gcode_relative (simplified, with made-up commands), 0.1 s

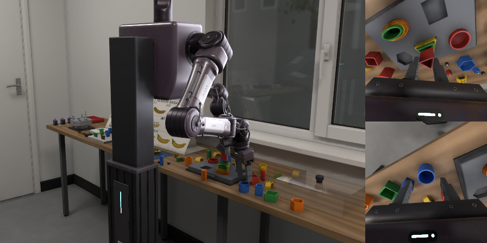R 259 -256 65, 15 -8 -98, 48 88 0, 61. L 409 -61 102, 14 -10 -98, 59 81 0, 29. Base. Camera -961 -956 556, 75 63 -19, 65 -76 1

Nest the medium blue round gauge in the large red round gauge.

T2 G91 G1 X-0.3 Y-0.3 Z0.2 A-0.1 B0.0 C-0.2 S0.0
